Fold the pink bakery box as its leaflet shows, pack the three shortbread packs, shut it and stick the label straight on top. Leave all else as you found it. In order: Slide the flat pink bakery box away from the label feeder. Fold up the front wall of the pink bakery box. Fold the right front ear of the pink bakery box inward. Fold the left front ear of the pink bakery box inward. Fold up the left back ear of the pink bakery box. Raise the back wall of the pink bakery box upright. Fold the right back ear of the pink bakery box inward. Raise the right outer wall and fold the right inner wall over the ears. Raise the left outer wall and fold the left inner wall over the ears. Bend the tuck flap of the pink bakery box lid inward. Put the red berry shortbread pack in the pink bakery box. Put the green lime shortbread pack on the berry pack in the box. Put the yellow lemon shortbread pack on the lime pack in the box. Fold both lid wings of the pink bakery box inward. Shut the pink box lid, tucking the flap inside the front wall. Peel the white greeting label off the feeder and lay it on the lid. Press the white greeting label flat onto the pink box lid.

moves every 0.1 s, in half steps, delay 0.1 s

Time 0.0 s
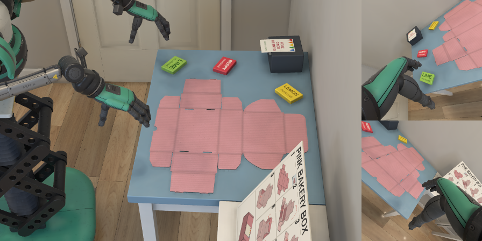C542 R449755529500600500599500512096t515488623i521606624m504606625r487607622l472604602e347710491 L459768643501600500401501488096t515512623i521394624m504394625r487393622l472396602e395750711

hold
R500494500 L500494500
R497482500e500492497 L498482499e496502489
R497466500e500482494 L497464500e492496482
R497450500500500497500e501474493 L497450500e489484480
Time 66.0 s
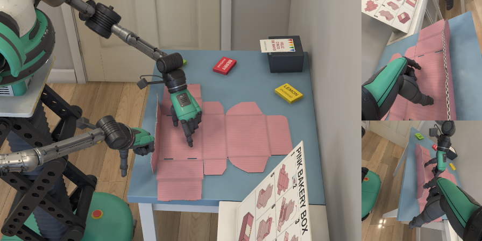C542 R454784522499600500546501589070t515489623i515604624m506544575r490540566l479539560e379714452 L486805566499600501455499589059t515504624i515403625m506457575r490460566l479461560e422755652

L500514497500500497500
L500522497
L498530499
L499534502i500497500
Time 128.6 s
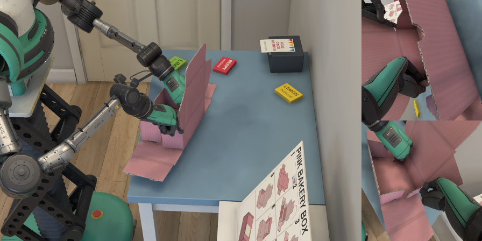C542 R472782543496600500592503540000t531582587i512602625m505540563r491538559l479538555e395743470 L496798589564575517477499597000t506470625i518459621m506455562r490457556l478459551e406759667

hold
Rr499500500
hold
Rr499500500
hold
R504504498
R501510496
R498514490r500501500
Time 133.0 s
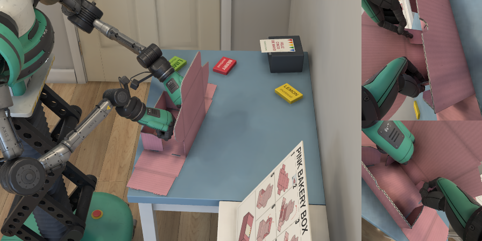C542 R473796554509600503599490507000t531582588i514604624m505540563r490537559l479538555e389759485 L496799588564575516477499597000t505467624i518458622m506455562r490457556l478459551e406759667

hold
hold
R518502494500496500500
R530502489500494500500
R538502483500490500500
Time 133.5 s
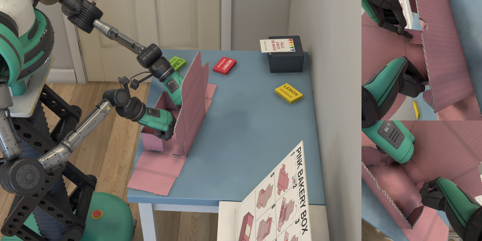C542 R474796553510599503599490509000t531582588i515604624m505540563r490537559l479538555e390758485 L496799588564575516477499597000t505467624i518458622m506455562r490457556l478459551e406759667

R538502483500486500500
R537504484502480501500
R539504486502476501500
R537502487500476500500
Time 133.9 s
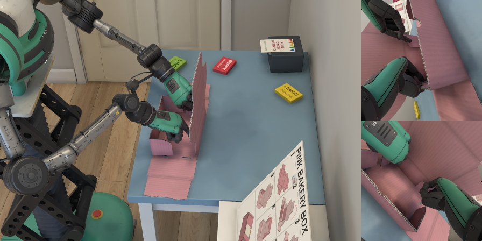C542 R481797550509599504598490519000t531582588i514603624m505540563r490537559l479538555e393755482 L497799588564575516477499597000t505467624i518458622m506455562r490457556l478459551e406759667

R536502489500478500500
R524502494500486500500
hold
hold
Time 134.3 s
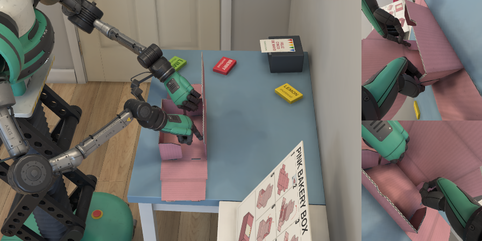C542 R486797549509599505594490531000t531582588i514603625m505540563r490537559l479538555e396753481 L497799588564575516477499597000t505467624i518458622m506455562r490457556l478459551e406759667

hold
R481490489499504504500
R461476477499504507500
R461460466498500509500
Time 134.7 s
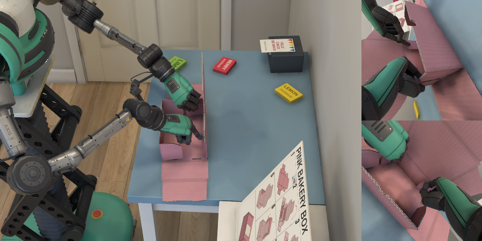C542 R482794547507600504595492530000t531582588i515605624m505540563r490537559l479538555e394752478 L497799588564575516477499597000t505467624i518458622m506455562r490457556l478459551e406759667

R472450465498490509500
R478442476496478510500
R479442487495472512500
R487462497496478507500
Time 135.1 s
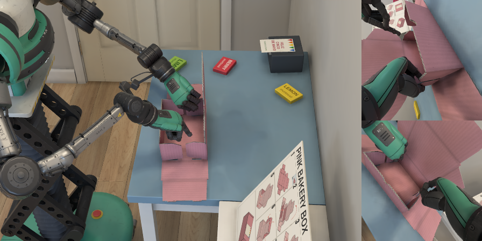C542 R476784541501600502591498541000t531582588i515606624m505540563r490537559l479538555e394744471 L497799588564575516477499597000t505467624i518458622m506455562r490457556l478459551e406759667

R496486499499490504500
hold
hold
hold
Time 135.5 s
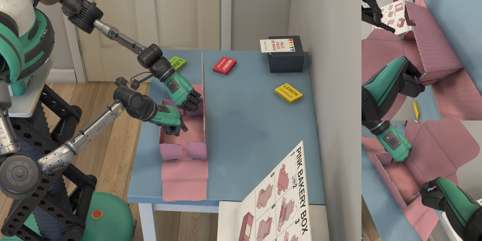C542 R475782541499600502589500545000t531582588i515606624m505540563r490537559l479538555e394743470 L497799588564575516477499597000t505467624i518458622m506455562r490457556l478459551e406759667

L500524506502500507500
R503500500 L503520503502500513500
L506518502503500518500
L507516501502502523500
L508516499500502521500
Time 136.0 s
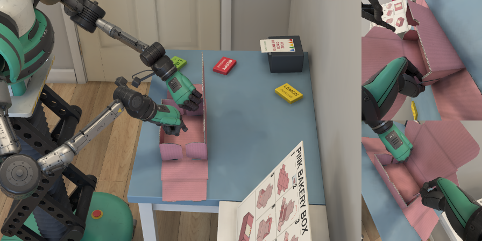C542 R475781541499600502589500545000t531582588i515606624m505540563r490537559l479538555e394743470 L497799588557580516477496597000t506467624i518458622m506455562r490457556l478459551e409758666

L510516498501502520500
L507518498
L504520498502500510500
hold
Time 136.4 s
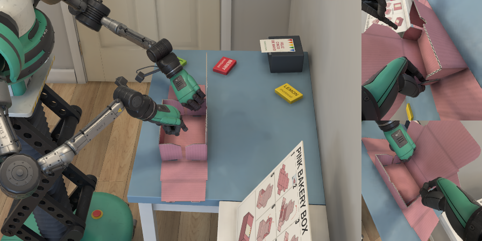C542 R475781541499600502589500545000t531582588i515606624m505540563r490537559l479538555e394743470 L498799588551584516478495597000t506467624i518458622m506455562r490457556l478459551e413757665

hold
L502520501
L504518501
L504514501502502507500
L507514501502502510500
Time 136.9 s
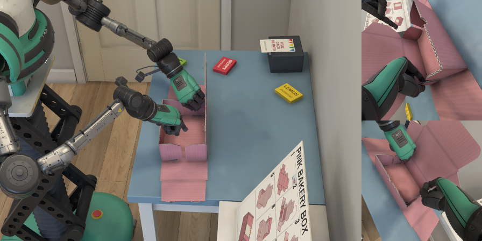C542 R475781541499600502589500545000t531582588i515606624m505540563r490537559l479538555e394743470 L498799588551585516477495597000t506467624i518458622m506455562r490457556l478459551e413756665

L507512501502502510500
L506514500503500508500
L504514501502500507500
hold
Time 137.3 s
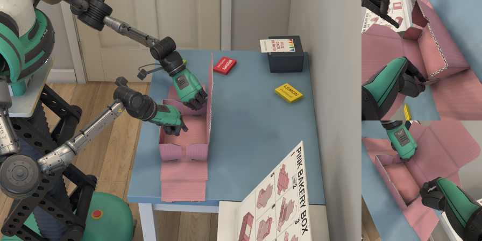C542 R475781541499600502589500545000t531582588i515606624m505540563r490537559l479538555e394743470 L499798588547587517478493597000t506467624i518458622m506455562r490457556l478459551e415756664

L502516501
hold
hold
R506506460501482498500
R509510416504464498500
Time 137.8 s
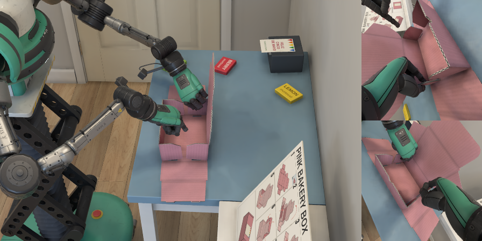C542 R475782541499600502589500546000t531582588i515606624m505540563r490537559l479538555e393742468 L499798588546587516478494597000t506467624i518458622m506455562r490457556l478459551e415756664

R514512380505450497500 L503514500
R514512370507444495500
R519512368507446492500
R516518374509448492500
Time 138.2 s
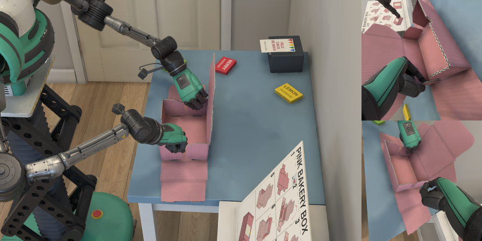C542 R478784518501600505568495573000t531582588i515606624m505540563r490537559l479538555e387732460 L499798588546587516478493597000t506467624i518458622m506455562r490457556l478459551e415755664

R505534378515454489500
R494550379523458486500
R486568390529468485500
R487580414530476486500
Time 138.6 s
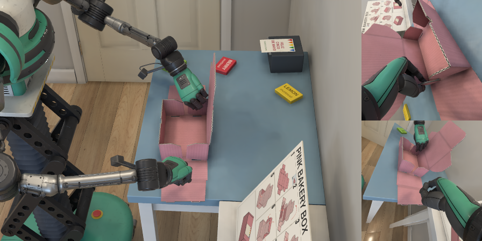C542 R479791494506598518542481589000t531582588i515606624m505540563r490537559l479538555e388735462 L499798588546587516478494597000t506467624i518458622m506455562r490457556l478459551e415755664

R491592452525486490500
R497596482519494490500
R500592497514498493500
R501578498511500496500
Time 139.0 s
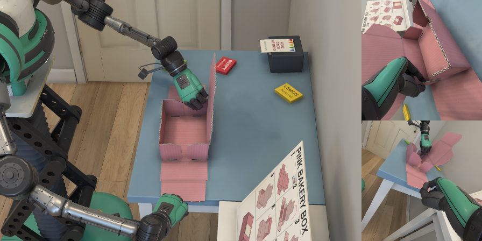C542 R477809486512592536532462587000t531582588i515606624m505540563r490537559l479538555e396744472 L499798588546587516478494597000t506467624i518458622m506455562r490457556l478459551e415756664

R501550498
hold
R501504498
hold
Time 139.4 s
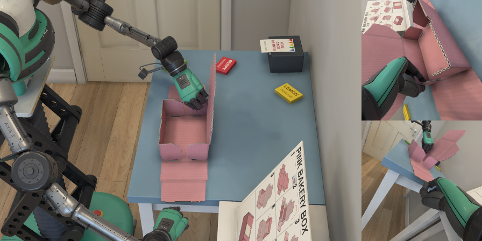C542 R477817486513591540532458585000t531582588i515606624m505540563r490537559l479538555e401746476 L499798588546587516478494597000t506467624i518458622m506455562r490457556l478459551e415755664

hold
R501510514507500495500
R501516530515500492500
R501506533518500492500
